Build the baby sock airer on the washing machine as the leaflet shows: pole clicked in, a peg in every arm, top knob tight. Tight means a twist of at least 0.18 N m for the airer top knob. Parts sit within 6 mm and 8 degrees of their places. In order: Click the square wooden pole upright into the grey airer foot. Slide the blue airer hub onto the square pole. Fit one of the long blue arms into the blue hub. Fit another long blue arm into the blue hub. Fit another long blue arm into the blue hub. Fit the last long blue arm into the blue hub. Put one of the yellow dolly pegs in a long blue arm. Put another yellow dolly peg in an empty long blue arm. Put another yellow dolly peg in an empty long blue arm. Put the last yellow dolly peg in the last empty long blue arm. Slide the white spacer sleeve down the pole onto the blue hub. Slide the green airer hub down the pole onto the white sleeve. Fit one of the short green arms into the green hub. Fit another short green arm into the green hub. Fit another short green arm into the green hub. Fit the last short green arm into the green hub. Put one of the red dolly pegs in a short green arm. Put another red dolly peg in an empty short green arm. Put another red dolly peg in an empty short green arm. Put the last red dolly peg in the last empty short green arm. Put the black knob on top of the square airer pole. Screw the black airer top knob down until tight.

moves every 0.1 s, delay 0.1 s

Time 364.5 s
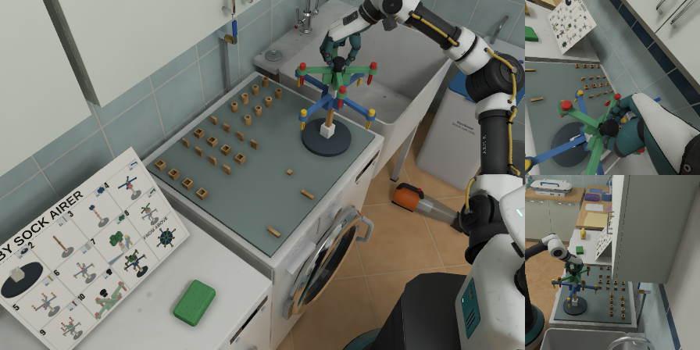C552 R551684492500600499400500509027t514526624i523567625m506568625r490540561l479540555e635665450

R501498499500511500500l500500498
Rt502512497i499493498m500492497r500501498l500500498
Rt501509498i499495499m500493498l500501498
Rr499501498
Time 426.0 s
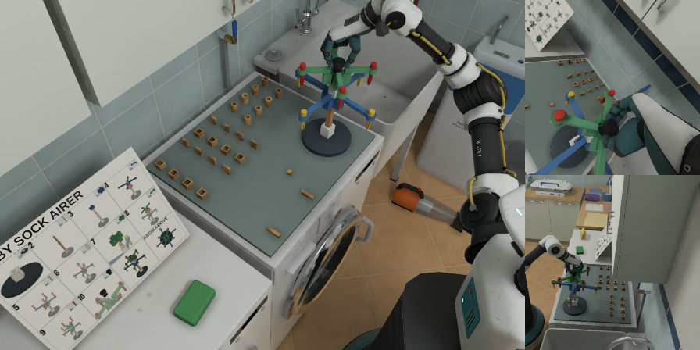C552 R551684492499600500403499525026t515526624i525567626m506568625r490541557l478541552e634680454

Rt502510498i499493498m500495498
R502498499500497500500t500502500i500499500m500499500r500499500l500499501
R502498499500494500500t500498500i500502500m500502500
R502499498500490499500t500496500i500504500m500504500
R502499498500484499500t500493500i499509500m500507500r500500502l501500501
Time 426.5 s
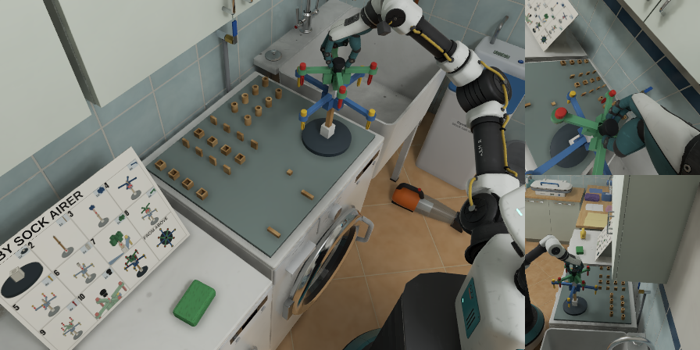C552 R552684492500600500402500519030t515525624i525569626m506570625r490541557l478540552e635677454

R501499499500476500500t500495500i499508499m500507500r500500504l501500502
R501498499500470501500i499504499m500504500r500499504l501499505
R500497499500468501500i500499499m501500500r500500505
R500497498500469501500i500498500r500500504l500499504
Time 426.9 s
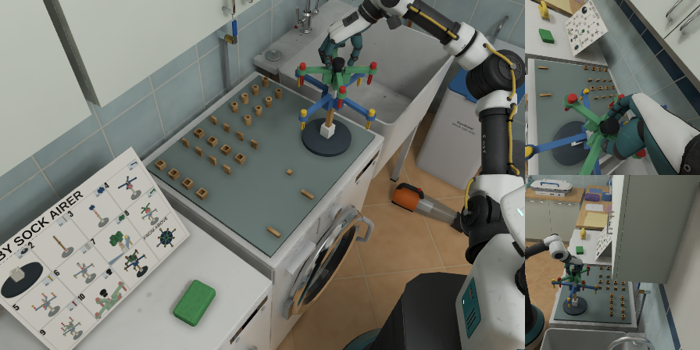C552 R552685492501600499401501485043t515519624i524577625m506577625r490540561l479539556e633661448

R499497498500471501500r500501503l500500502
R499498497500477501500m500499500r500500502l500500502
R499498497500487501500r500500502
hold
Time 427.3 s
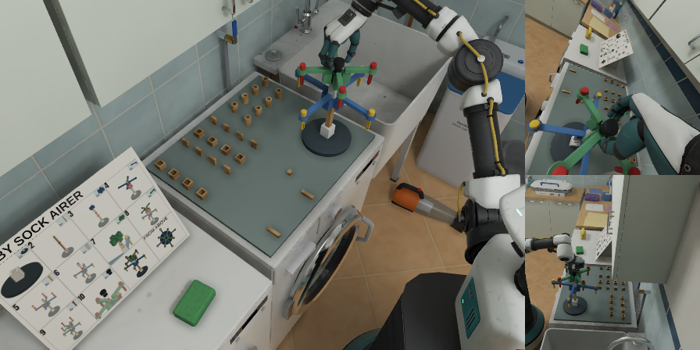C552 R551684492500600500413500451041t515519624i524575625m507575625r490540565l479539559e616650443

hold
hold
R502499497t500504500i500495500m500495500
R502499497501501500500
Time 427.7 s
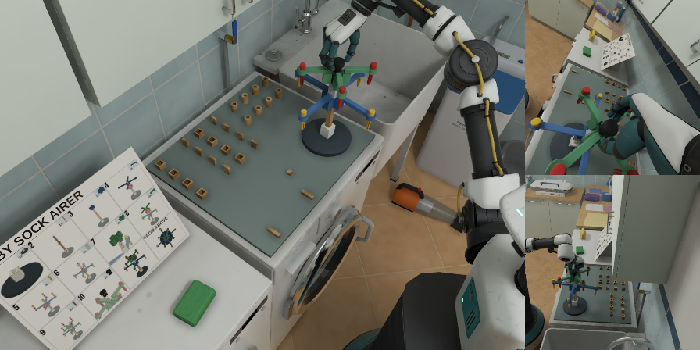C552 R551684492500600499414500450041t515519624i524575625m507575625r490540566l479539560e613650442

R502499497501502500500t500504500i500495500m500495500
Rt500504500i500495500m500495500
R501498498500502500500t500504500i500495500m500495500
R501498498500503500500t500504500i500495500m500500499
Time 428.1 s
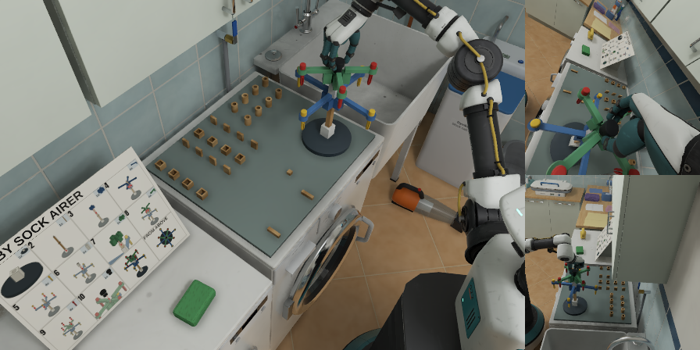C552 R552684492500600500413500451030t515524624i524568626m507569626r490540566l479539560e615650443

R502499498500505500500t500503499i499498499m500497498
R503499498500508500500t501510498i499496499m499494498r500500498l500500498
R503499498500517500500t502516496i499493498m499491498r500500497l501500497
R503499499500525500500t502516496i499492498r500500497
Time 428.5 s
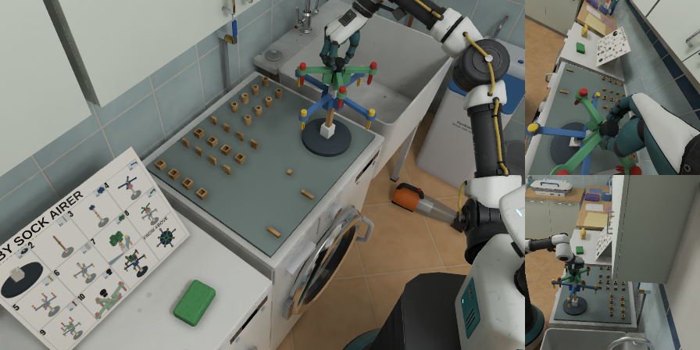C552 R552684492500600500409500460028t515525624i524567626m506568625r490540565l478539559e619651443

R502499498500529500500i499491498m500491497r500500497l501501497
R502500498501531500500r500500497
R501500498501533500500i498491497m500490496r500500497l500500498
R501499499500533500500r500500497l500500498
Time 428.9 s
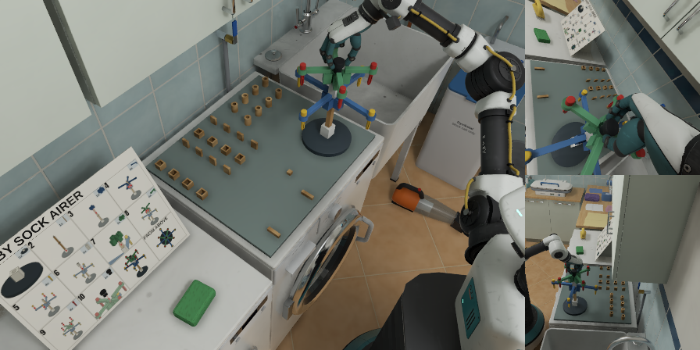C552 R552684492500600500400500499026t514527624i524567626m506569625r490540561l479540555e634663449

R501498499500523500500
Rm500490497r500501497l500501498
hold
R502498498
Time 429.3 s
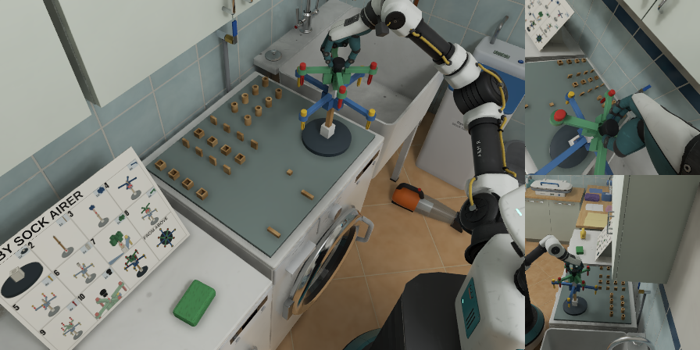C552 R551684492499600500403499525026t515526624i524567625m506568625r490541558l479540553e634680454

Ri499491498m500491497r499501499l500501499
R502498499500499500500t501507498i499496499m500495498r500501500
R502498499500497500500t500499500i499500500m500499500r500500501l500500501
R502498498500493500500t500498500i500502500m500502500r500499501l500499501
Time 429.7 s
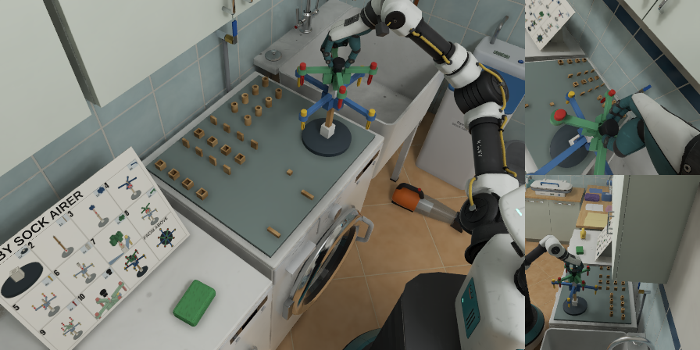C552 R552684492500600500403500524027t515526624i524568625m507568625r490542557l478542552e634679454

R502499498500489500500t500496500i500504500m500504500
R502499498500482499500t500494500i500505500m500506500r500500502l500500501
R501499499500474499500i500505500m500505500r500500504l501498503
R501497499500468500500i500503500
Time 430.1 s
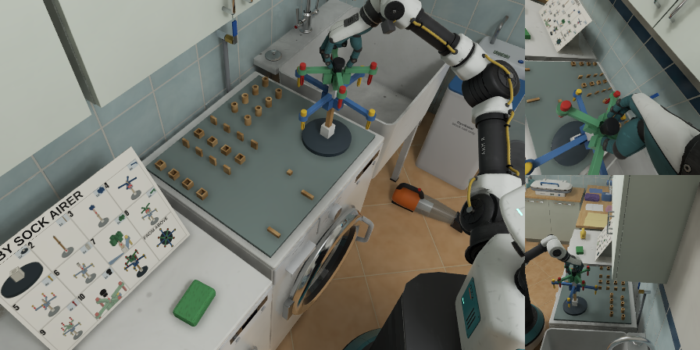C552 R552685492501600500400501504038t515521624i524573625m506574625r490541559l478541553e636671452

R500497498500467501500i500501500m500501500l501498503
R499497498500469502500m500499500r500500502l500500502
R499498498500471502500r500500502l500500502
R500498498500480501500r500500502l500500502
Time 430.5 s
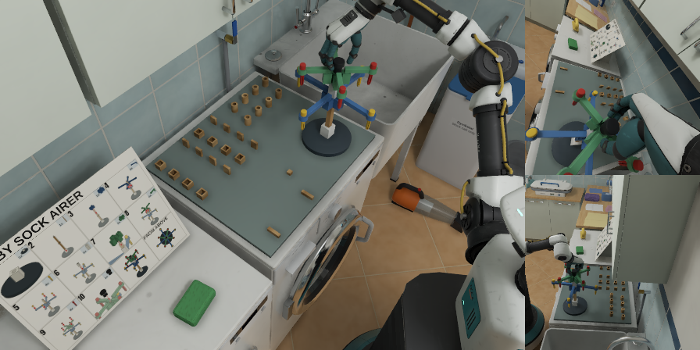C552 R552684492501600500408500462042t515519624i524575625m506575625r490540563l479539557e624652444

R500498497500490501500r500500502
Rr500500502l500500501
R503498497500500500500r500500502l500501501
hold
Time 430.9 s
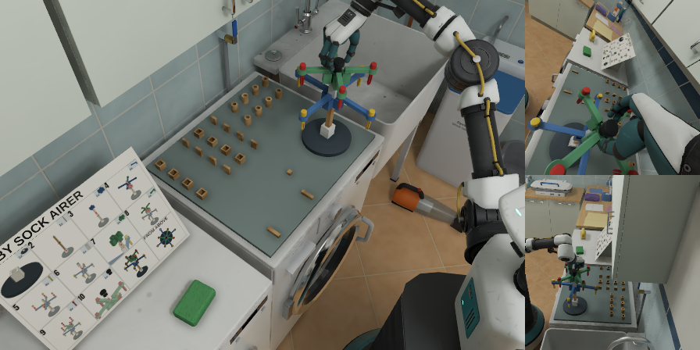C552 R551684492500600500414499449041t515519624i524575625m506575625r490540565l478538559e614650442

Rt500504500i500495500m500495500
R501499498501501500500
R501499498501502500500t500504500i500495500m500495500
R502498498500502500500t499503500i500495500m500495500
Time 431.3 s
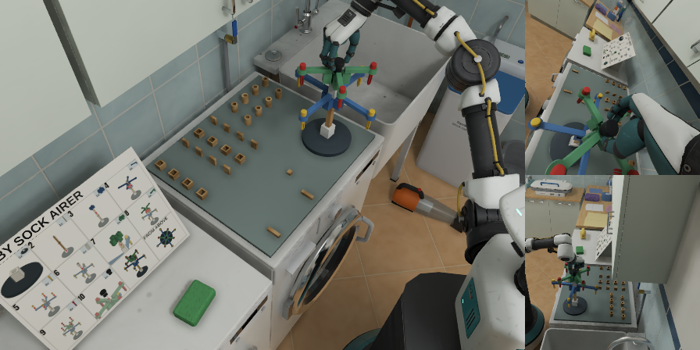C552 R551684492500600500413500450034t516522624i524571625m506570625r490540566l478539559e614650442

R502498497500502500500t499503500i500495500m500495500
R502499498500502500500t500503501i500497500m500499500
R502499498500503500500t500501500m500498499
R502499498500505500500t501507498i499496499m500495498r500500499l501500499
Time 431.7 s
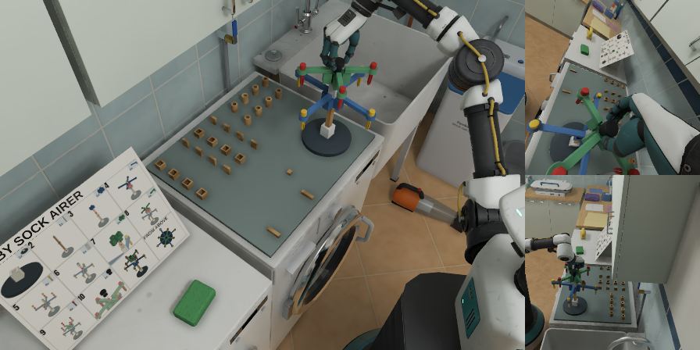C552 R551684492500600500412500453029t515524625i524568626m507568626r490540566l478539559e616650443

R502499498500510500500t501513496i499492498m499491497r500500497l501500497
R503499498500519499500t502516496i499491498m499490497
R503499498500527499500i499491497r500500497l501500497
R502499499500530500500t502515496i499490497r500500497
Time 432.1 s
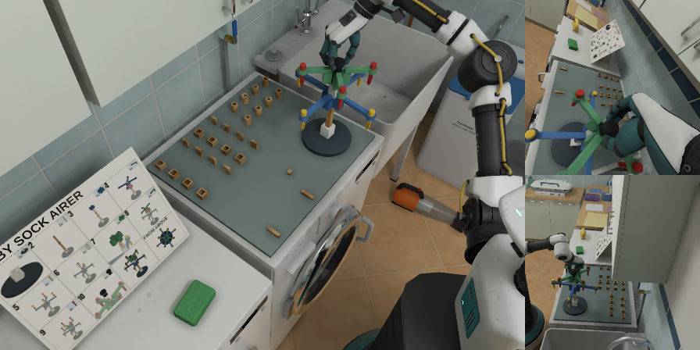C552 R552684492501600500405501470026t515526624i524567626m506568626r490540563l479539557e624652444

R502499499501532500500m500489496r500500497l500500498
R502499498501534500500r500500497l500500498
R501498498501530500500
R501498498500518500500r500501497l500501498
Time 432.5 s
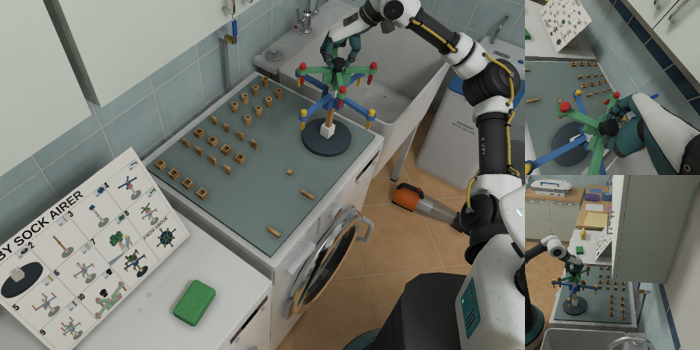C552 R551684492500600500401500514026t515526624i525567625m506568626r491540560l479539554e636670451

R502498498500507500500
hold
Rm500490497r499501498l500501499
Rt502513497i498492498m500491497r499501499
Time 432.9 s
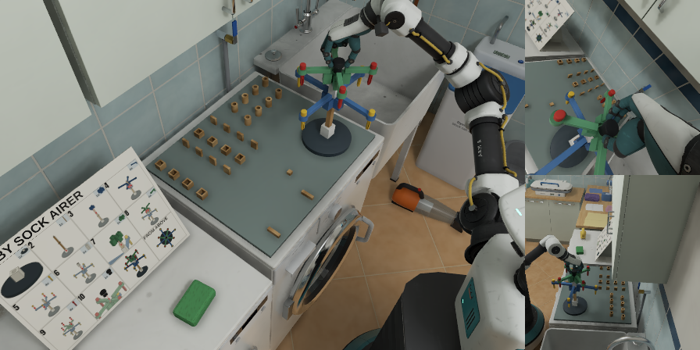C552 R551684492500600500403500525026t515526624i525567625m506567625r490541557l479541552e635679454

R502498498500498500500t501505499i499497499m500496499
R502498498500496500500t500499500i500501500m500501500r501499501l500499501
R502498498500492500500t500497500i500503500m500503500
R502499498500487499500t500495500i500504500m500504500
R502499499500479499500t500494500i500506499m500506499r500500503l501499502
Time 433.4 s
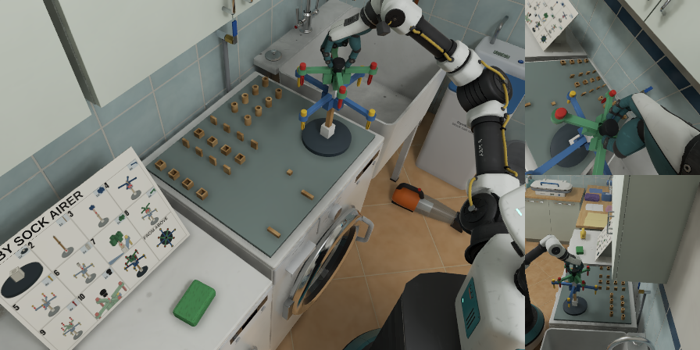C552 R552684492500600500402500519030t515524624i524569626m506570626r491541557l478540552e635676453

R502499499500472500500t500496500i500505500m500506499r499499504l501499504
R501498499500468501500l500499503
R500497498500467501500i499501500m500501500r500499503
R499497498500469501500m500499500r500500502l500500502
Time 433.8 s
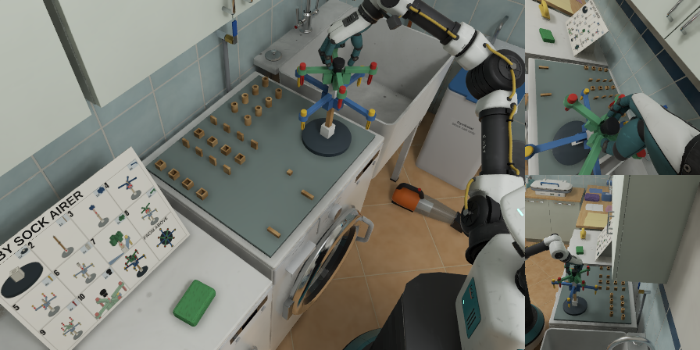C552 R552685492501600500401501484042t515519624i524575625m506576625r490540561l479539556e632659447

R499497497500473501500r500500502
R499498497500483501500r500500502
Rr500500502l500500502
hold
